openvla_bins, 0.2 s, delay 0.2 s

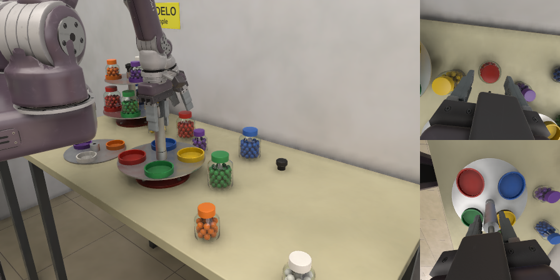R -144 -45 990, 2 92 39, 47 -35 81, 40. L -101 -130 1279, 28 77 57, 68 27 -69, 70. Base. Camera 493, -2 -93 -38

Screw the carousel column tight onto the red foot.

128 129 128 128 135 131 62 129 132 130 128 128 128 189 128 128 128
